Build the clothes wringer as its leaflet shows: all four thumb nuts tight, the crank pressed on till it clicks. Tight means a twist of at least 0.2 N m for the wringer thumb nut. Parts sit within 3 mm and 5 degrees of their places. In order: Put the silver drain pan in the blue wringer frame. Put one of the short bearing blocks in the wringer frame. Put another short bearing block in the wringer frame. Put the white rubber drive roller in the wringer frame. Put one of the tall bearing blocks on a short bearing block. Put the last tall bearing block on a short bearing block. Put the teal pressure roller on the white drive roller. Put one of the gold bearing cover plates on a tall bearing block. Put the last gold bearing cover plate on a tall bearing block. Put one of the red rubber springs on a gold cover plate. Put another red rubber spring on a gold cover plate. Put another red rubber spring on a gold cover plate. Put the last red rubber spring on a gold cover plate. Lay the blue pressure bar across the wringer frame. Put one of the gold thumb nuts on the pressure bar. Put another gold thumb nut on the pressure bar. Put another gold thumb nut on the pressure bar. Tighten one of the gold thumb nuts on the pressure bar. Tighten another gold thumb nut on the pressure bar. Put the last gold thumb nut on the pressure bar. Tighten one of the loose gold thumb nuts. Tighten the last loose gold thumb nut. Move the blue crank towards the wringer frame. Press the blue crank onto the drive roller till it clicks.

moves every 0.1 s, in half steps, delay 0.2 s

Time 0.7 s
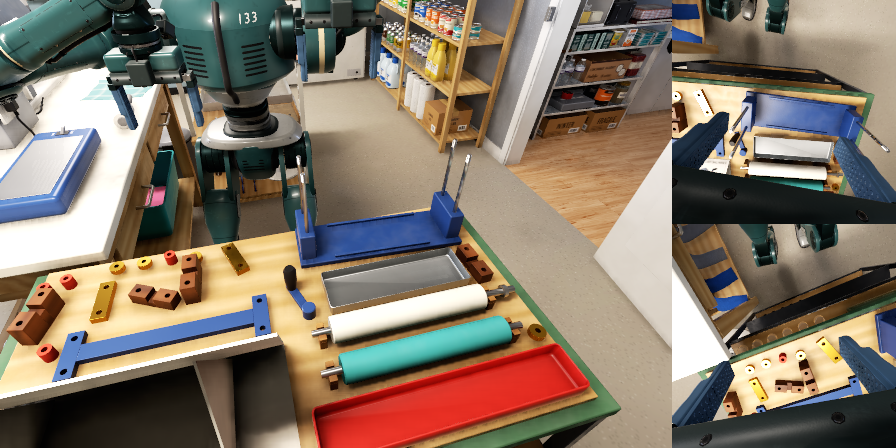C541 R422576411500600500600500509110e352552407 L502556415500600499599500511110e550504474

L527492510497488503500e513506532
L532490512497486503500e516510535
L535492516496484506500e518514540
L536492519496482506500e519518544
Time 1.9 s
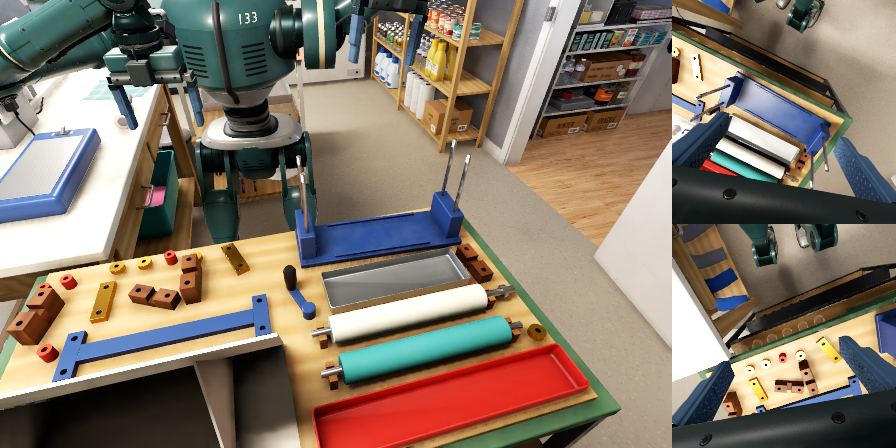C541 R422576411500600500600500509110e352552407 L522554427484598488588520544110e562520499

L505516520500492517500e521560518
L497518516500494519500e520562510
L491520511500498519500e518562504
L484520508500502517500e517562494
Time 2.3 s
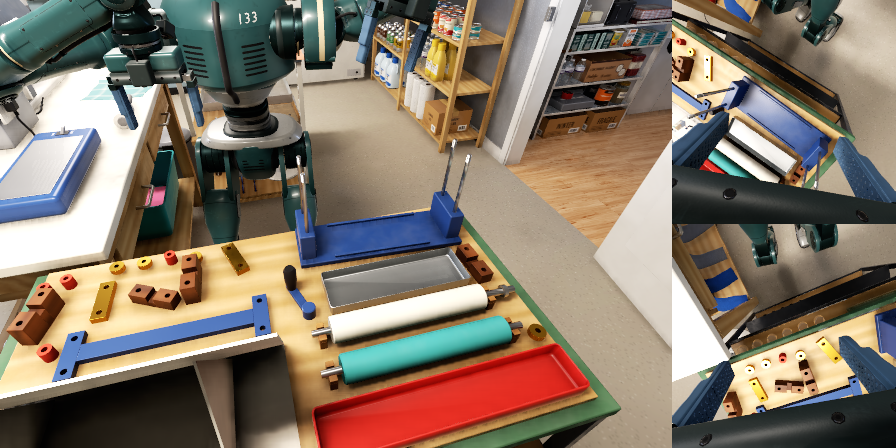C541 R422576411500600500600500509110e352552407 L523557431471595486581532549110e567533503

L475518507501506516500e516560478
L470516504503508514500e515558470
L465514502501510510500e512550462
L460512501501514508500e510542454
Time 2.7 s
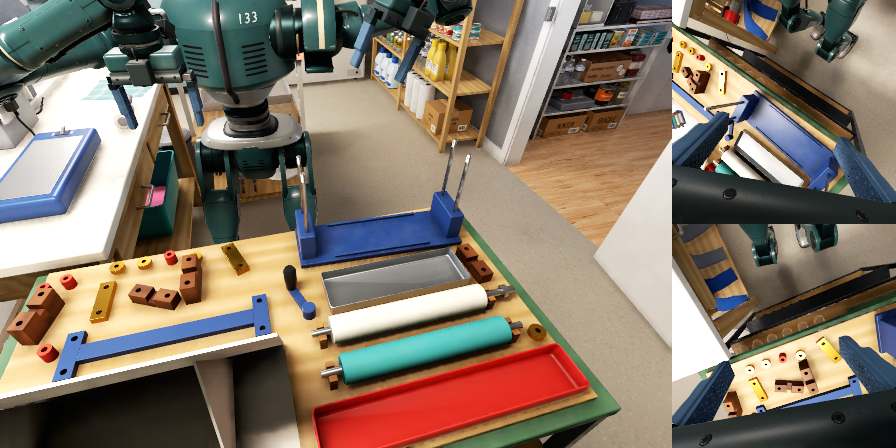C541 R422576411500600500600500509110e352552407 L519561433459591488578541547110e570545500

L458508502502516506500e506534449
L456508502503518503500e504530444
L456504502502518499500
L454502503501518496500
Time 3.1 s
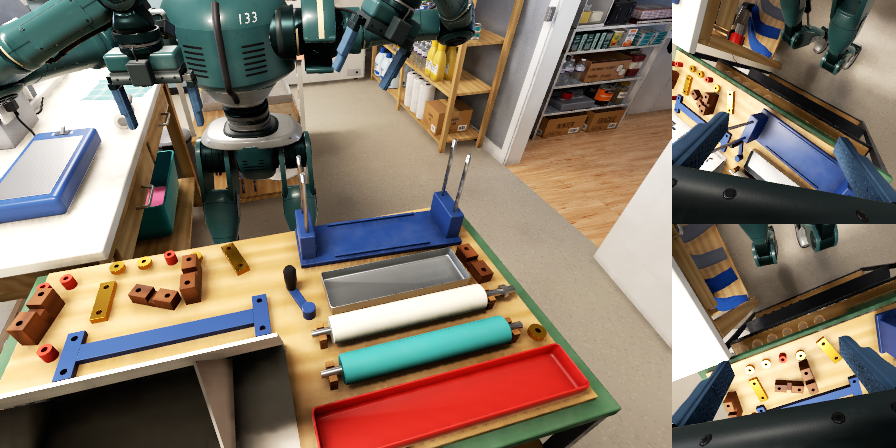C541 R422576411500600500600500509110e352552407 L510563433454589494581544539110e571554489

L457502504502518493500
L461502505501518489500e493490441
L466502505500516487500
L469500508499516485500
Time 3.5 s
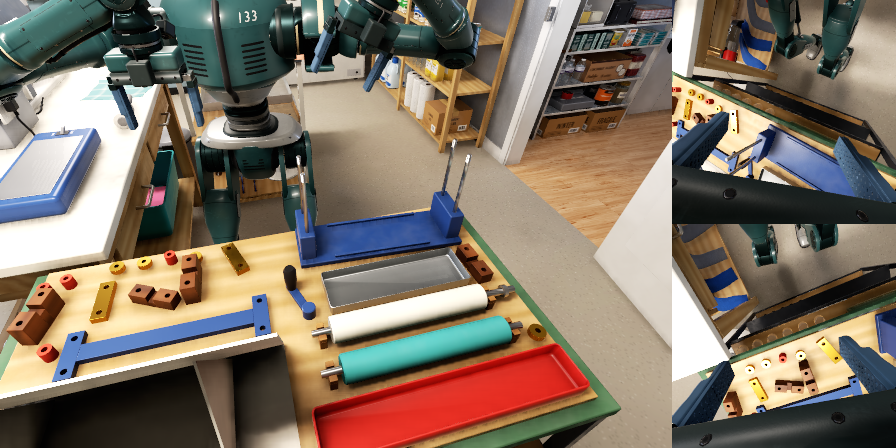C541 R422576410500600500600500509110e352552407 L501564433459591501588539528110e569558472

L473500507499514484500
L477500508498512482500
Re502500499 L482500508498510482500e500402517
L486500507497510480500e504390530
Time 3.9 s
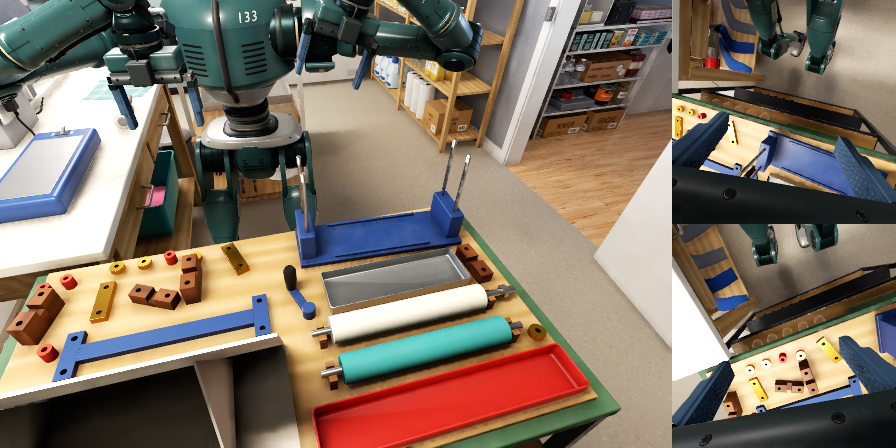C541 R422576410500600500600500509110e352552407 L495564435471596503594528518110e565557459

L490502508497508480500e497406522
L492500507497506480500e489438498
L496498506496504482500e485458488
L498500505497504484500
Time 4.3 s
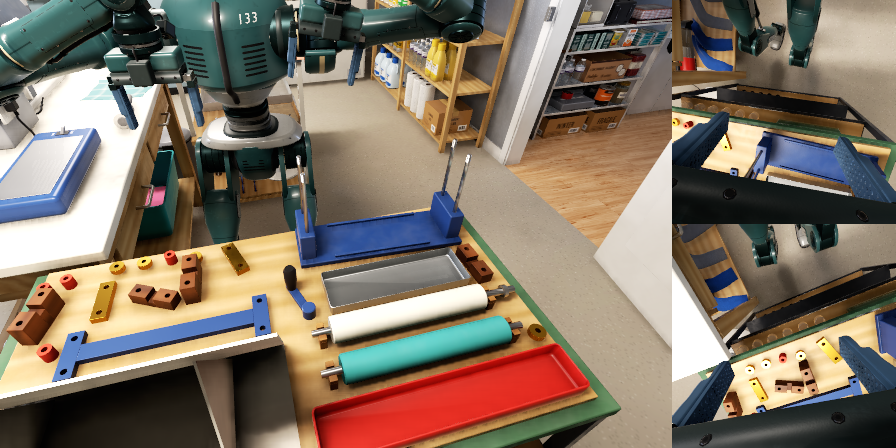C541 R422576411500600500600500509110e352552407 L492564436485599503598515511110e564539461

L499500504497502486500e489472491
L499500503498502488500
L501500502499502490500e490476497
L501500502499502492500
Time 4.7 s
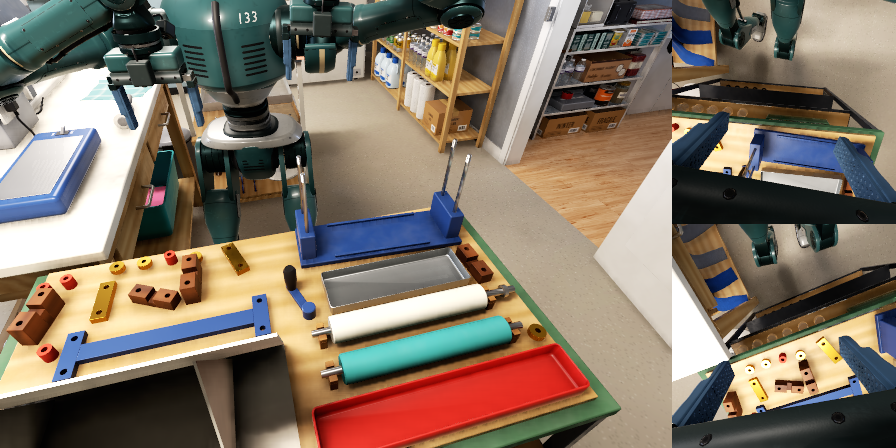C541 R422576411500600500600500509110e352552407 L491564437496600501599504509110e561533458

L501500502498500494500
hold
hold
hold
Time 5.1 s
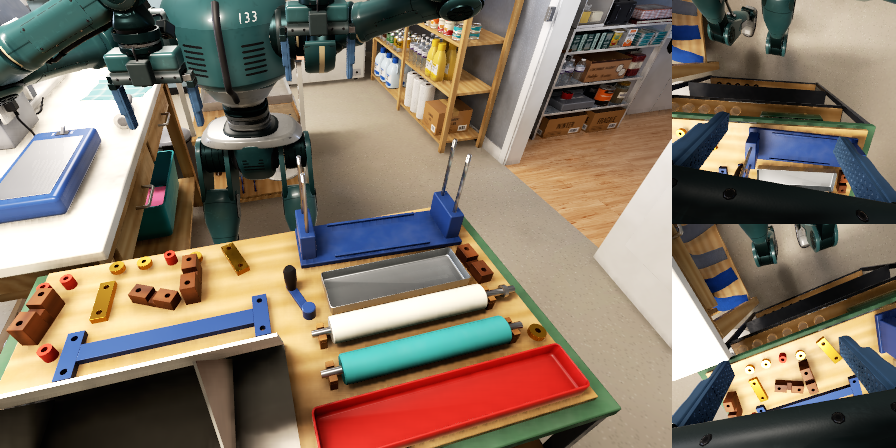C541 R422576411500600500600500509110e352552407 L492564438500600500600500509110e560531458

B500502501
B501506502
B502511503
B503515504
B503519506
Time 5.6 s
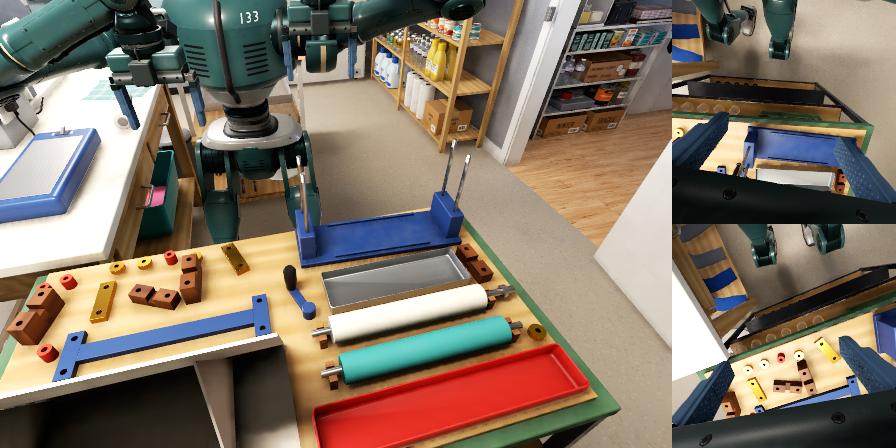C541 R424576410500600500600500509110e355552407 L494564438500600500600500509110e563531458

B504523507
B505527508
B505530509
L502500499 B505532511
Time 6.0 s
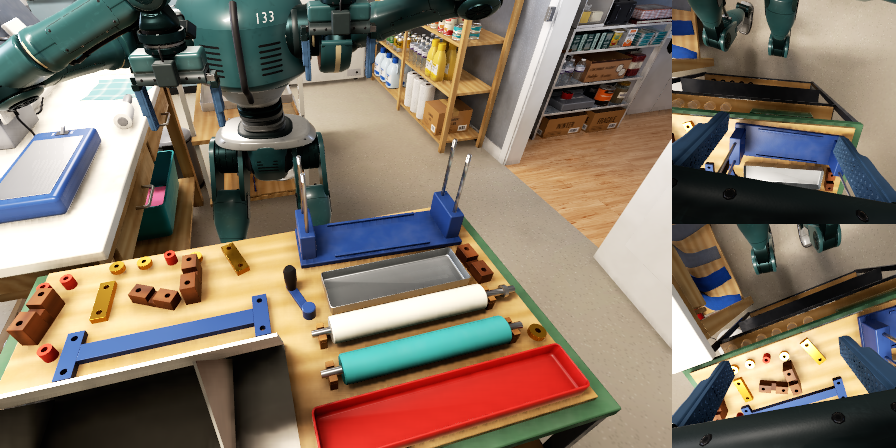C541 R436576409500600500599500511110e366552404 L505564438500600500599500511110e573531460

B506534511
B506536511
B506538512
B506538512
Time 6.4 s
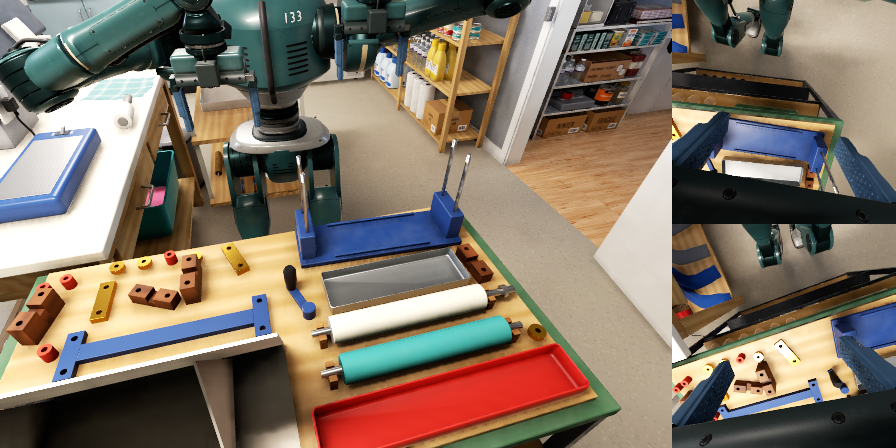C541 R453576408500600500599500514110e384552401 L522564439500600500599500515110e589531463

B507538512
B507538512
B506538512
B506536511
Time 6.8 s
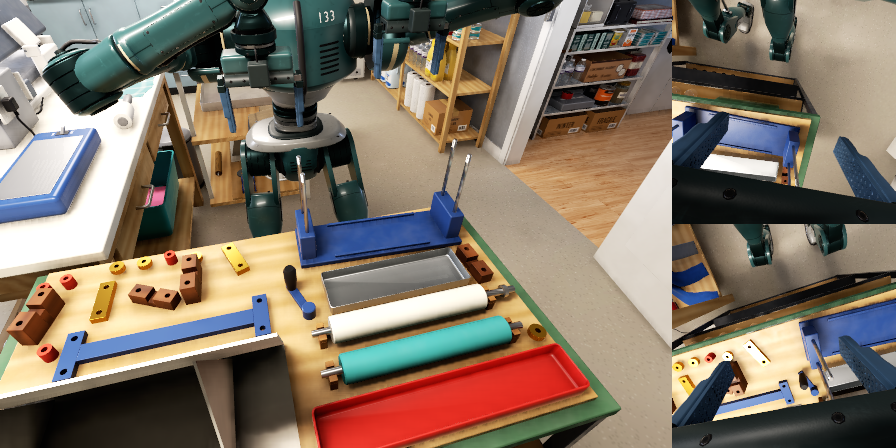C541 R473576407500600500598500518110e404552398 L540564441500600500598500518110e607531467

B506534510
B506532510
B505529509
B504527509
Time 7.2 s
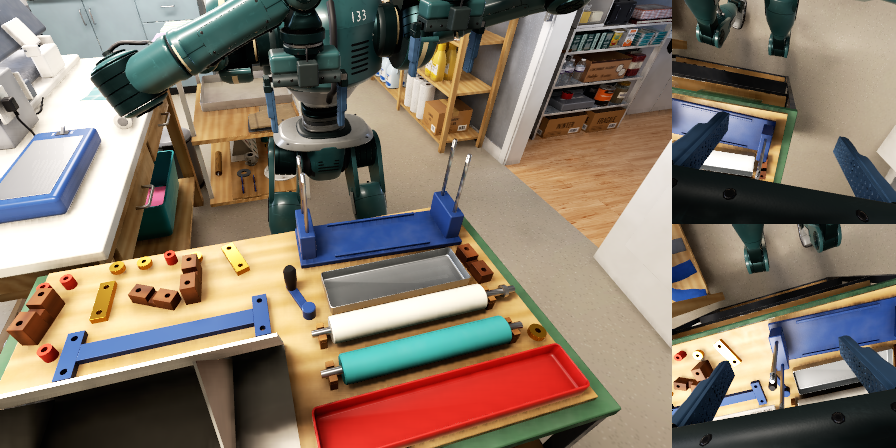C541 R491576407500600500598500521110e423552396 L557564443500600500598500521110e623531472

B504523507
B503519506
B503515505
B502511504
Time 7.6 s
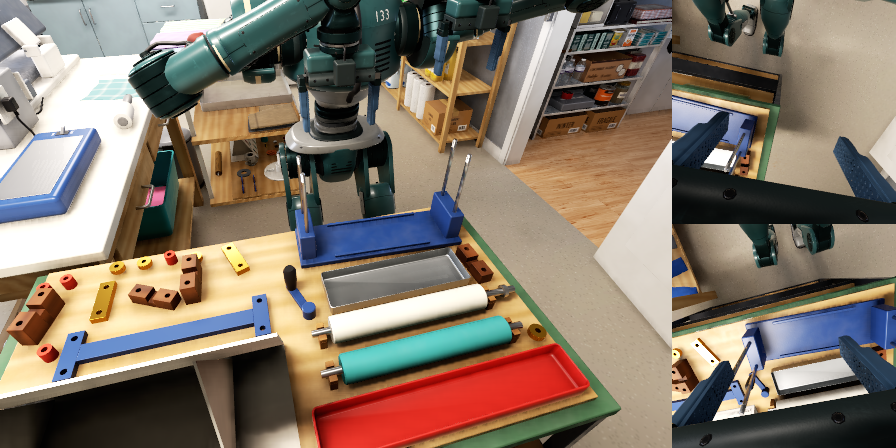C541 R504576408500600500597500523110e435552395 L569564445500600500597500523110e634531475

B501506502
hold
hold
hold
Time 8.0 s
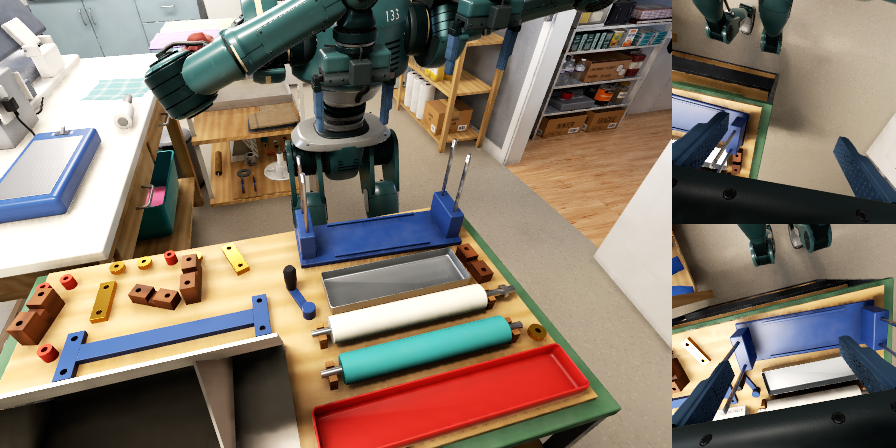C541 R508576408500600500597500524110e439552394 L572564446500600500597500524110e637531476

hold
R474496515e467478509 L486500471500484500485
R442490535e431456521 L466500438500466500500
R412486551e398438541 L447500408500450500500
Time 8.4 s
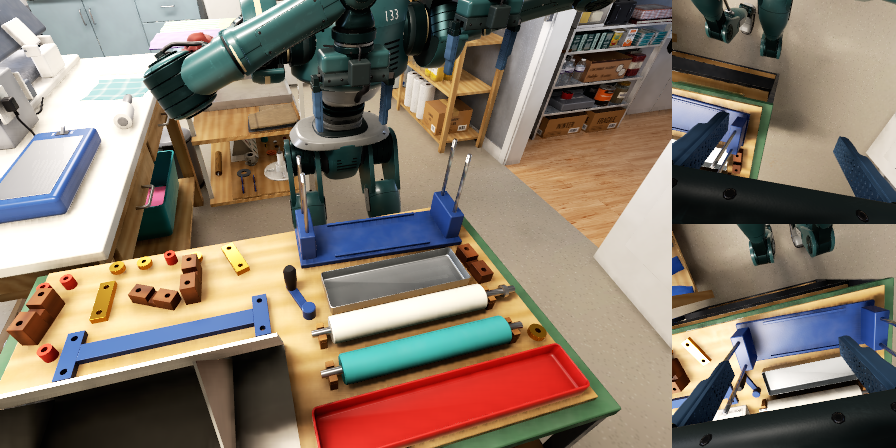C541 R506576409500600500597500524110e437550395 L571564444500600500596500528105e636530474

R398484560e383438559 L440504392500442500500
R408486557e398460560 L437516384500438500500
R427490546 L436530382497436499500
R460494526 L438546386497436499500
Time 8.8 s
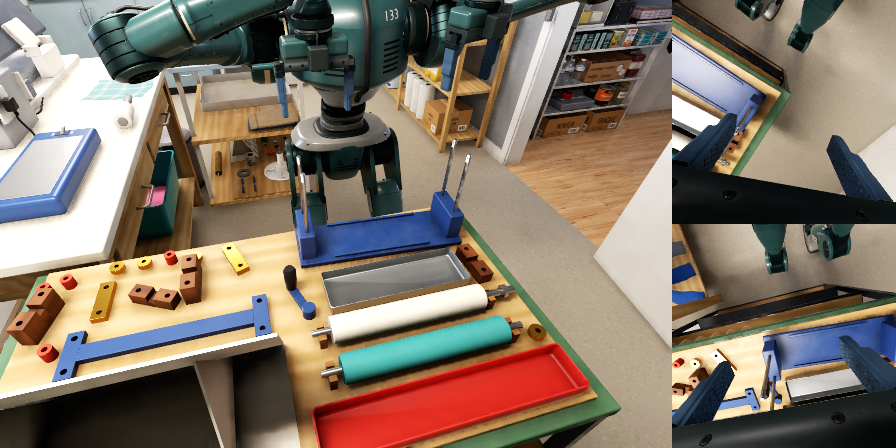C541 R486573421500600499597500524110e415539406 L559565422500600501577500564095e624524456

L442558391498440501500
L445568394498442501500
R500500500 L445572396498444501500
L443574397498444501500e420526439
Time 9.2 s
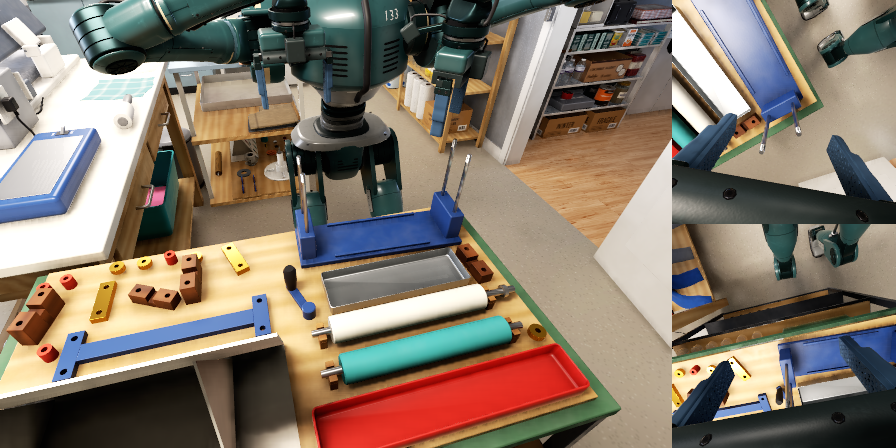C541 R481572424500600499597500524110e410539409 L546577399500600501542499591095e609525440

L444574399496444501500
L444574399496444499500
L447572400497446499500
L454562414498454501500
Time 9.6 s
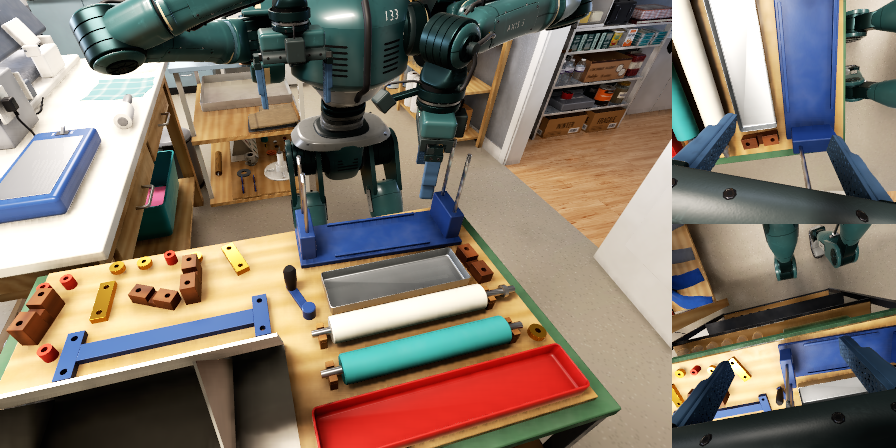C541 R481572424500600500597500524110e410539409 L534592377500600501502499600095e590532427

L465546434498466501500
L481526462498480501500
hold
hold
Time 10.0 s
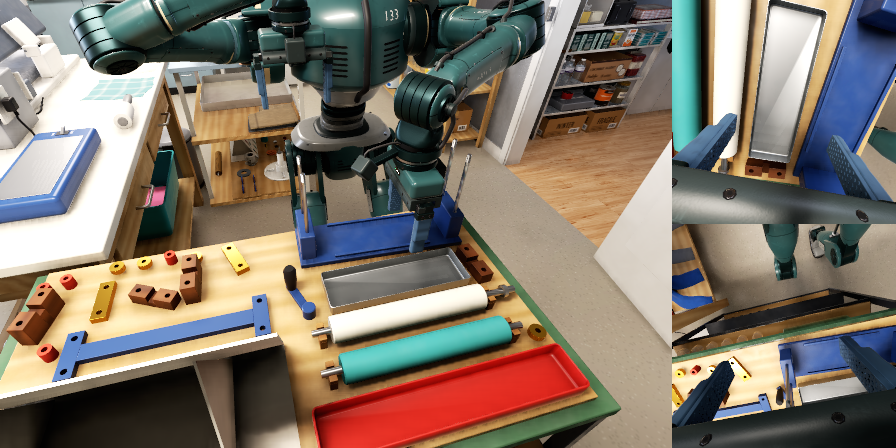C541 R481572424500600500597500524110e410539409 L527602364500600501476499597095e574541421

L502500499498500501500
L500504500
L500528500
L500556500e499522496
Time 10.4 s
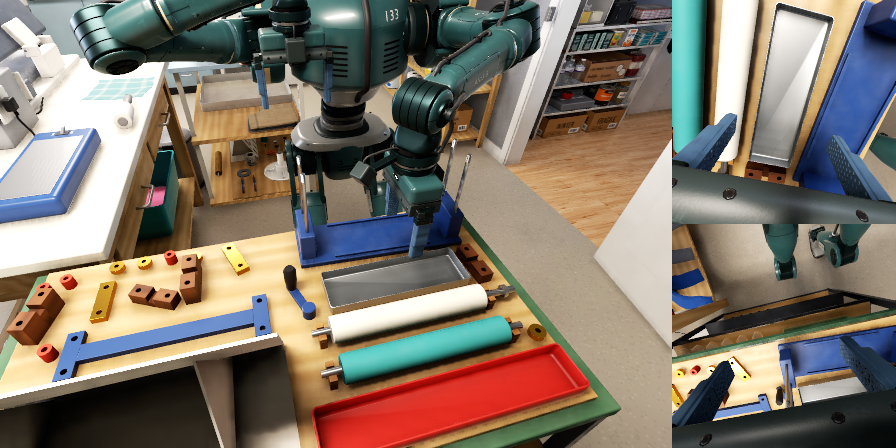C541 R481572424500600500597500524110e410539409 L527603363500600500475500597095e574541421

L499582498
L497594499
L498588501
L500568500
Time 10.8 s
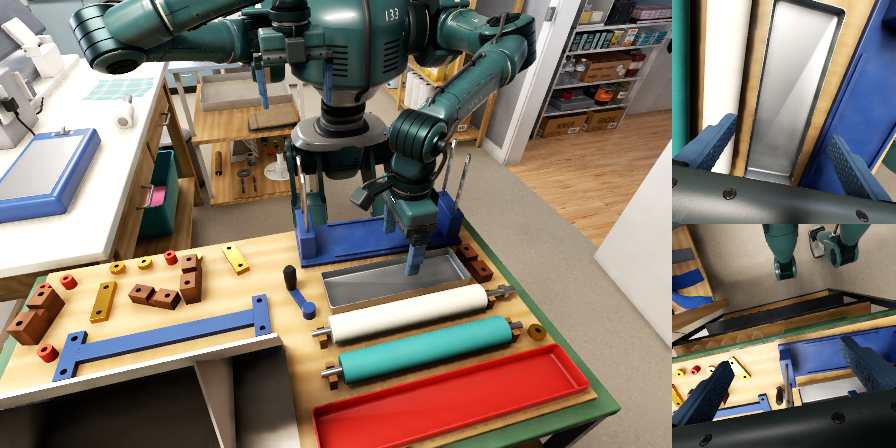C541 R481572424500600500597500524110e410539409 L527619363500600501475499597095e573549420

L500546500
L500530500
L500514500
hold
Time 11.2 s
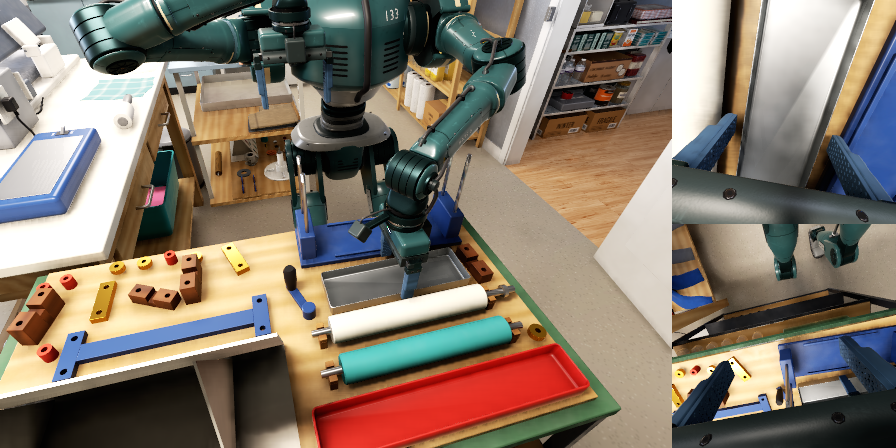C541 R481572424500600500597500524110e410539409 L527630363500600500475500597095e572556420

hold
L500500500
L500500500498500501479
hold
hold
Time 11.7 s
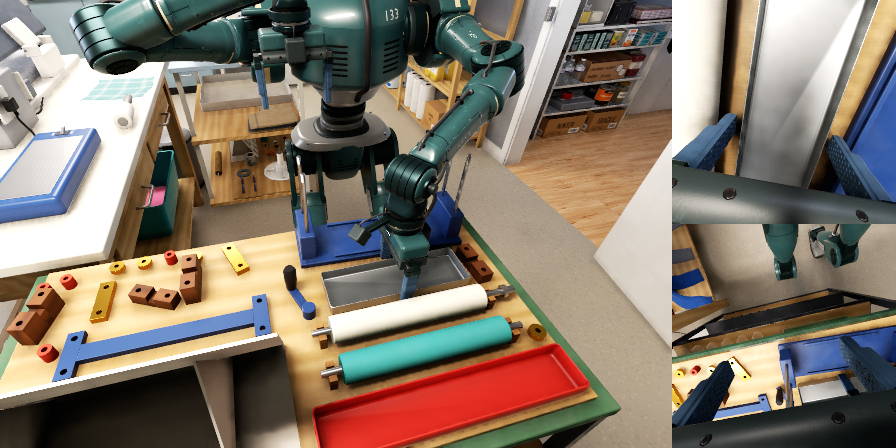C541 R481572424500600500597500524110e410539409 L527630363500600500475500597093e572556420

hold
L500496500
L500472500e497478499
L500444500
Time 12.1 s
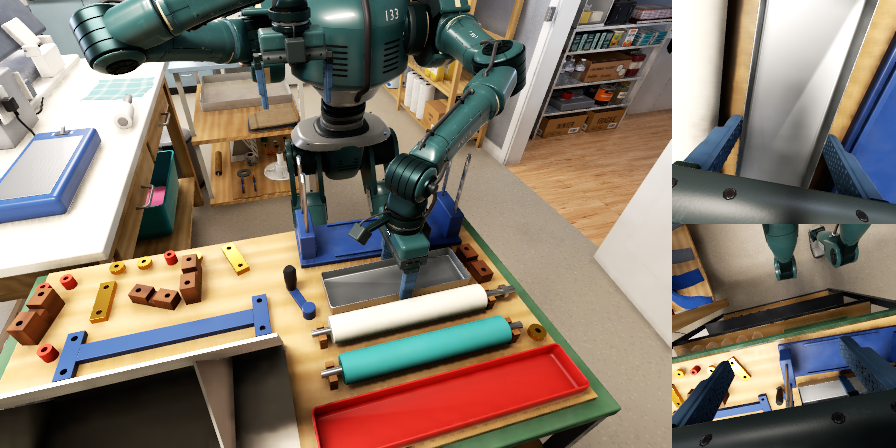C541 R481572424500600500597500524110e410539409 L527630363500600499475500597083e573556420

L500412500
L500398506
L493414542502502499500
L484448584502504499500e544442517
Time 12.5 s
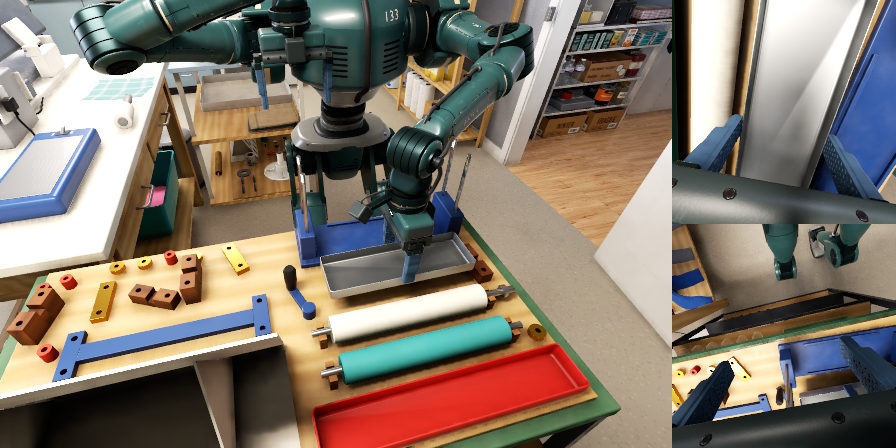C541 R481572424500600500597500524110e410539409 L527614364500600499475501597083e575546420

L479476606500504500500e546450518
L481490610502506499500e540462518
L482498595
L487500572502504499500
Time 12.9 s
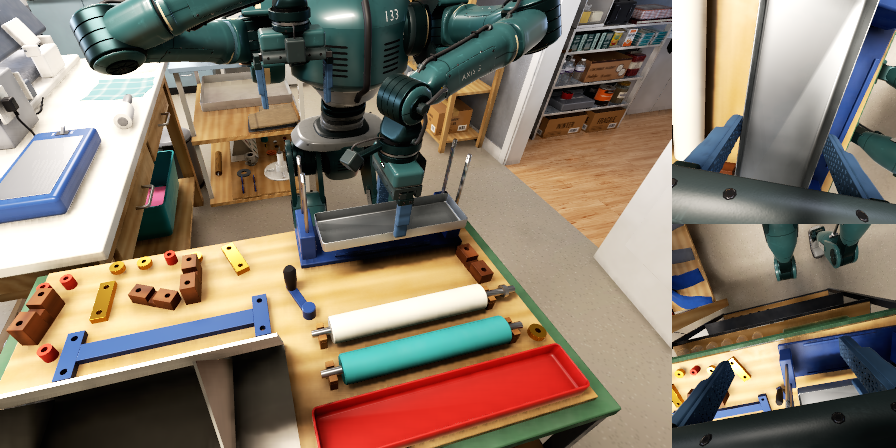C541 R481572424500600500597500524110e410539409 L523606384500600499479501598083e584536424

L492500539
hold
hold
hold
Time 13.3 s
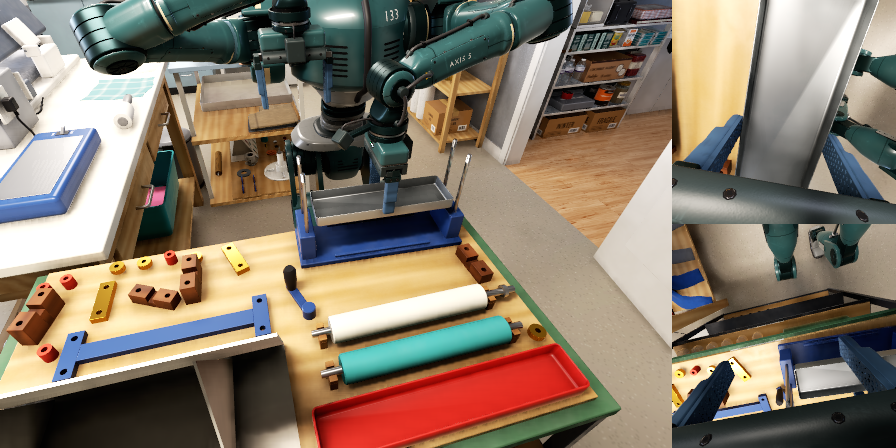C541 R481572424500600500597500524110e410539409 L521606393500600499481501598083e586534425

L501510502499500504500
L503518501496502508500
L502520499
L502516499
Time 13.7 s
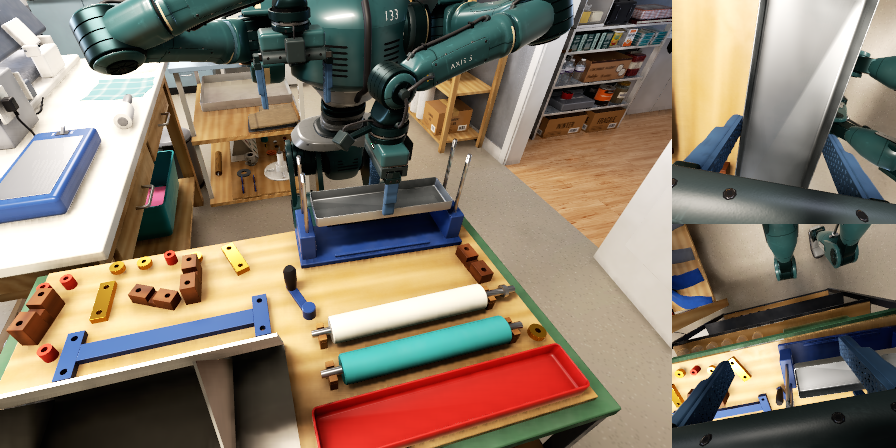C541 R481572424500600500597500524110e410539409 L521608393498600499481501598083e588535425

L500518500
L500520500
L500514500
hold
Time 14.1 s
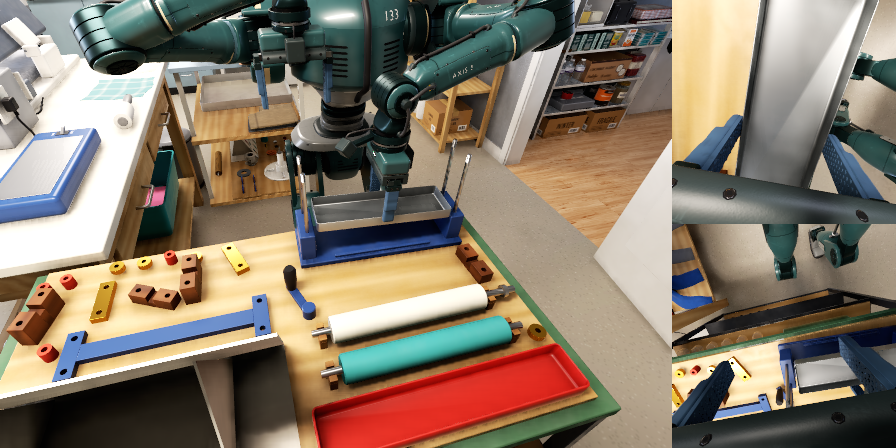C541 R481572424500600500597500524110e410539409 L521612393497600498481501598083e588537425

hold
hold
L500520500
L500542500
L498554501e491524492
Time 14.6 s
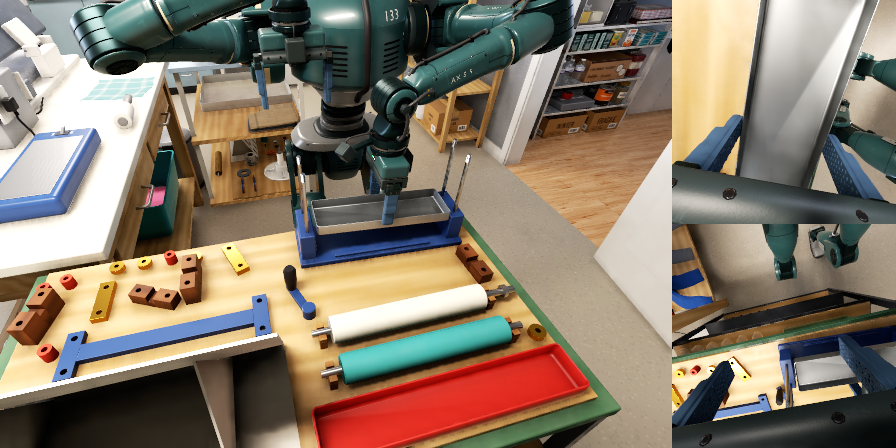C541 R481572424500600500597500524110e410539409 L521613393497600498481502598083e588538424

L500550500e489520493
L500536500
L500524500
L500510500
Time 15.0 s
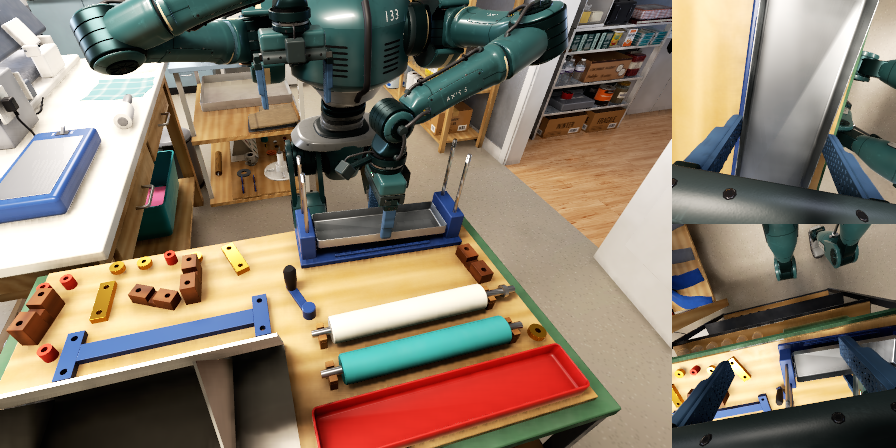C541 R481572424500600500597500524110e410539409 L521624393497600498481501598083e586543423

hold
hold
L500502500500500500514
L500502500500500500511
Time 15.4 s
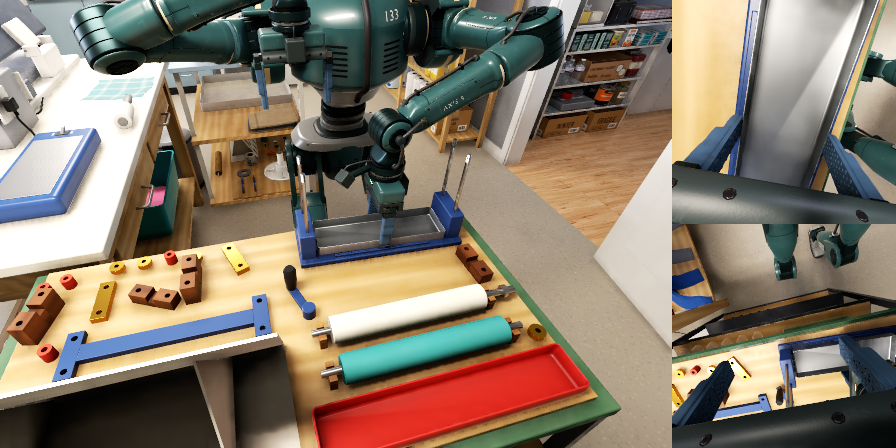C541 R481572424500600500597500524110e410539409 L521626393498600498481501598083e586544423

hold
hold
L500494500
L504466499501500502500
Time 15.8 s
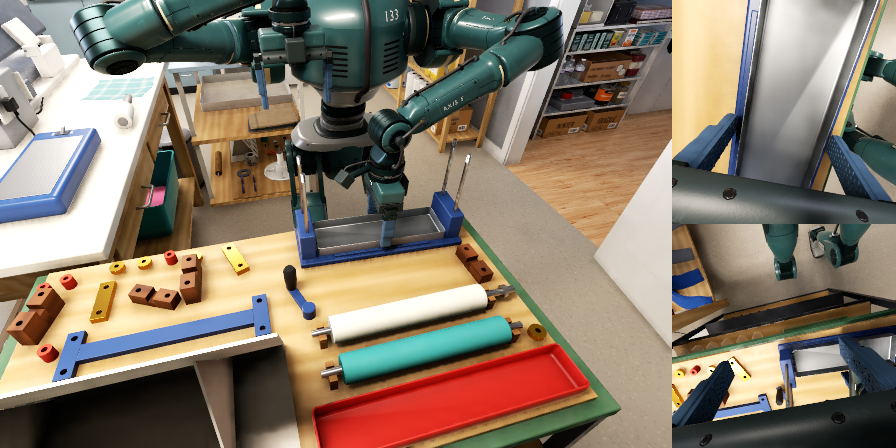C541 R481572424500600500597500524110e410539409 L521627393498600498482501598094e586544423

L511434494499498504500
L529404486497498510500
L545388478497496516500e567454536
L554380473498496518500e572458543
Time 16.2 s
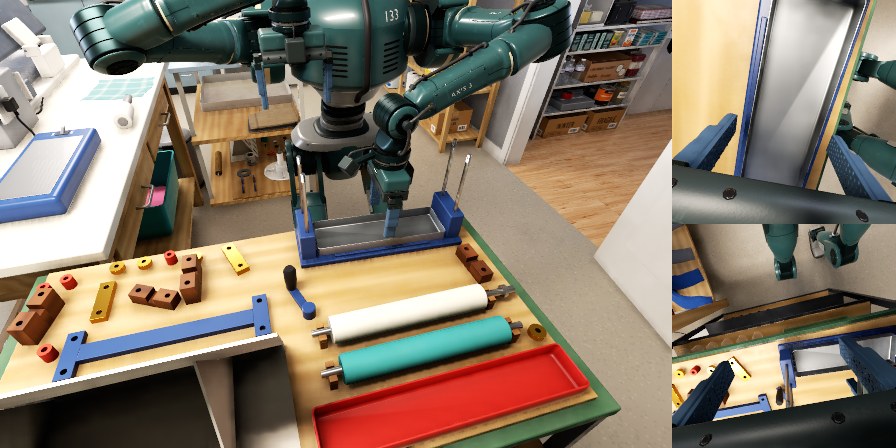C541 R481572424500600500597500524110e410539409 L524614392494600497481502598094e591539426

L556382472498496518500e561464542
L556382472498496518500
L556382472498496518500
L560384471496496518500
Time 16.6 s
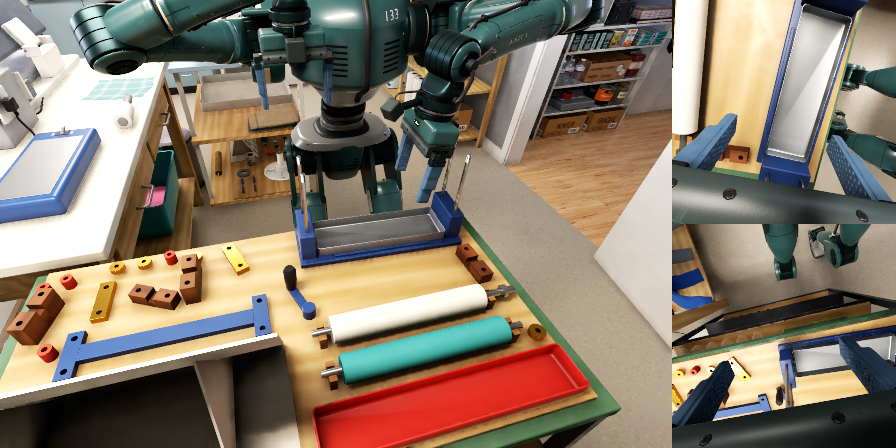C541 R481572424500600500597500524110e410539409 L536588386481598495477501597094e606531435

L565398467494496519500
L576454461493496523500
L585518458495494527500e555544532
L577576461496494525500e551562527
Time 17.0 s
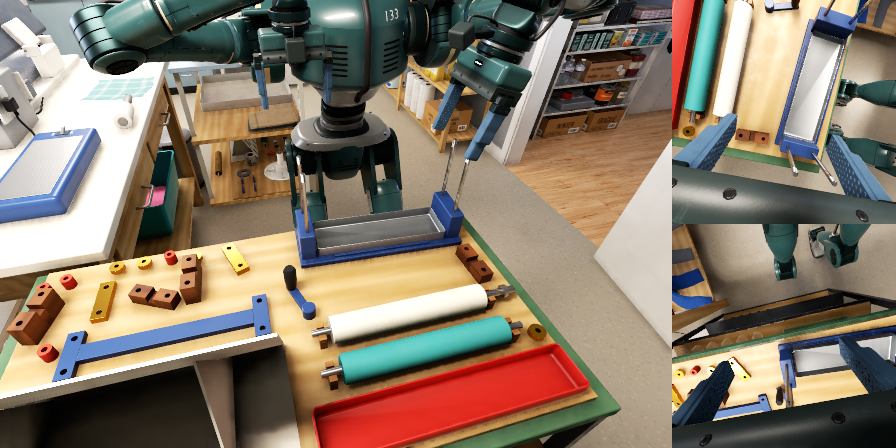C541 R481572424500600500597500524110e410539409 L550569379466594490475501597094e615530442

L559606469496496518500e541570520
L540626480496498512500e530574515
L524630490498498507500e517564507
L511634496499498503500e506558498
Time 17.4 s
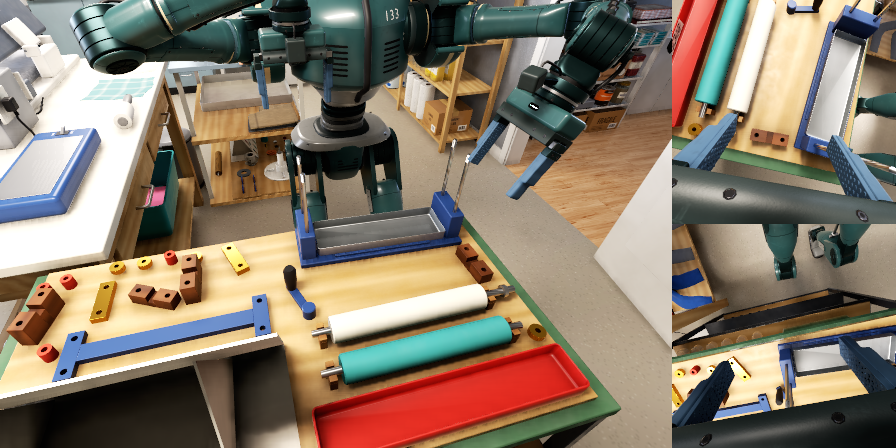C541 R481572424500600500597500524110e410539409 L564589373453587486472500596094e624544447

L504632499
L500614500
L500586500
L500546500
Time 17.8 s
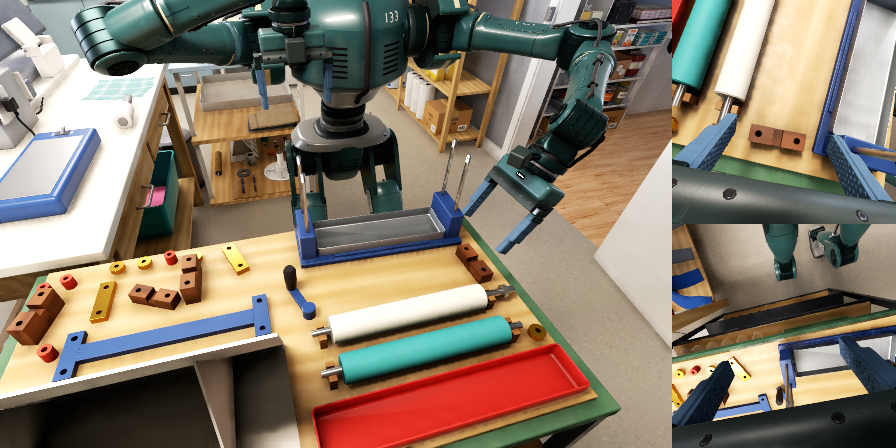C541 R481572424500600499597500524110e410540409 L565616372452587485471500596094e625557446

hold
L500500500
hold
L500504500500500500496
L502524499
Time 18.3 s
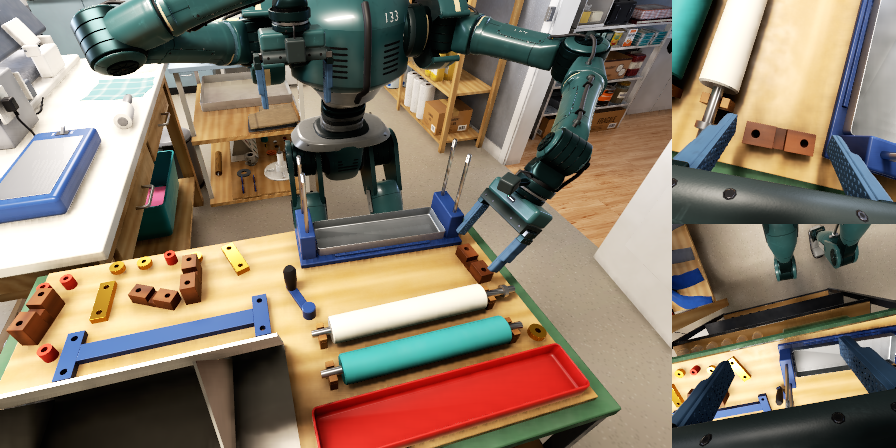C541 R481572424500600500597500524110e410540409 L565622372452587485471500596094e624560446

L502544499
L502548499
L500536500500498500500
L498518501
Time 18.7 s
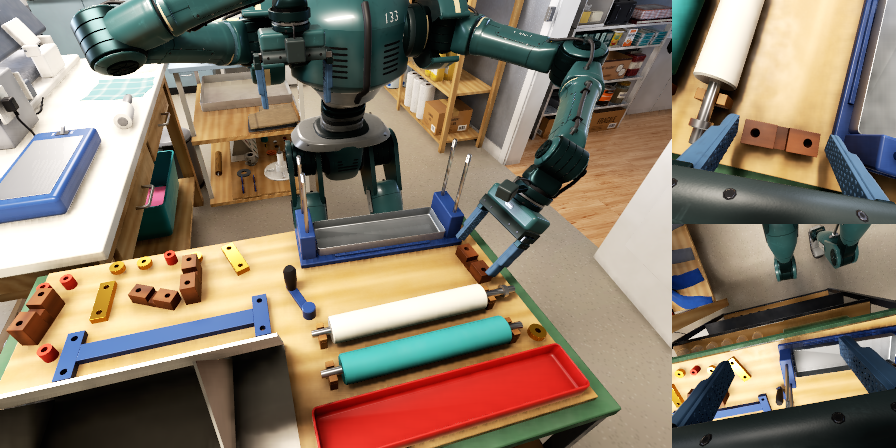C541 R481572424500600500597500524110e410540409 L566629372452587485471500596090e624564445

L500506500
hold
hold
L500500500500500500484
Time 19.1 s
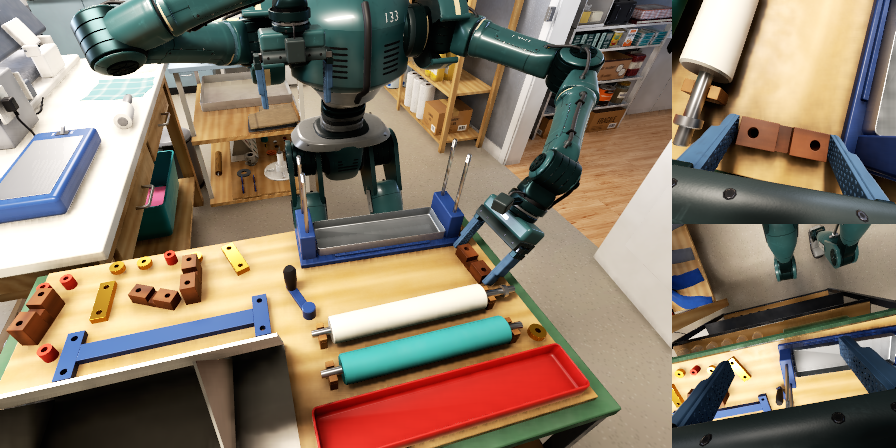C541 R481572424500600500597500524110e410540409 L566632372452587485470500595090e623565445

hold
hold
hold
L500496500
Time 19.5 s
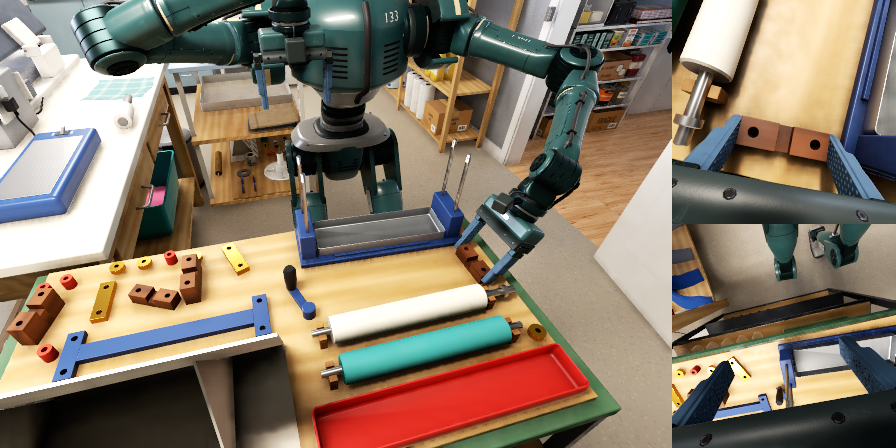C541 R481572424500600500597500524110e410540409 L566632372453587485470500595083e623565445

L500472500e502480499
L500440500e508462506
L500408500
R500500500 L501390502
L500378500
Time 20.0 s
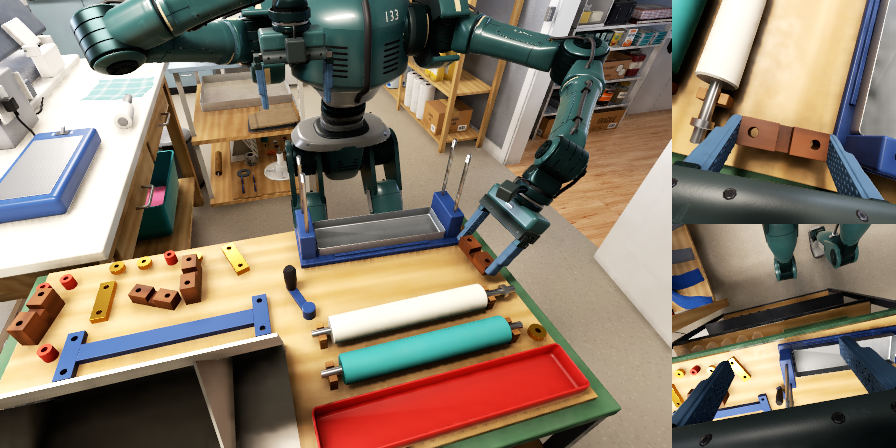C541 R481572424500600500597500524110e410540409 L566621372453587485470501595083e625558446

L500376500e502444506
L498376501e496442501
L499380503e494448500
L496398518500504500500e502460512
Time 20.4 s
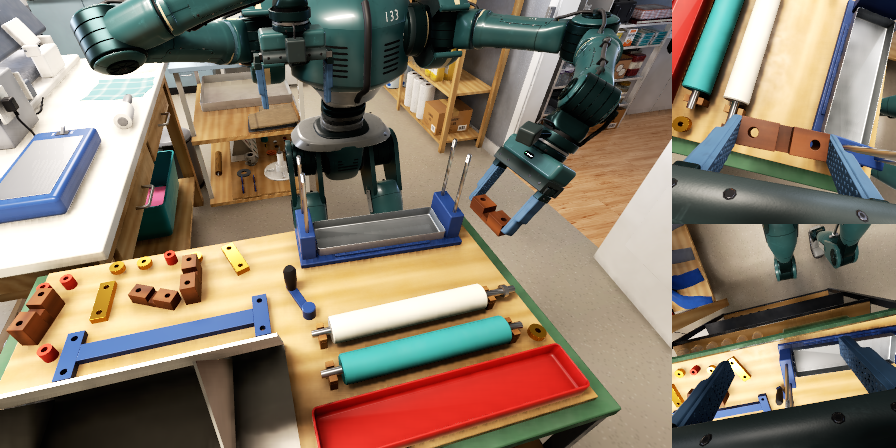C541 R481572424500600500597500524110e410539409 L566594372452587485470501595083e625547448

L493418542500506500500e513468525
L489454578500508500500e528480543
L487484604500512500500e540494560
L487500598501512502500e536504555
